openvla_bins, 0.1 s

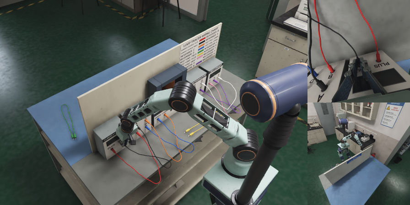R -166 226 1466, -18 55 82, -75 47 -48, 11. Base. Camera 2096, 0 -71 -70

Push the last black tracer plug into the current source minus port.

127 127 129 128 128 128 0 128 128 128
